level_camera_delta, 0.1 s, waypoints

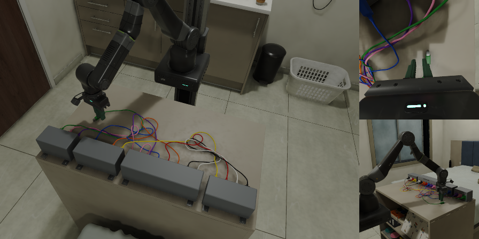R -291 857 783, 6 100 -4, -83 8 55, 16. Base. Camera 1739, 5 74 67, 100 -7 0

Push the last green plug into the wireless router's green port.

R503508498500500500500 B500500500
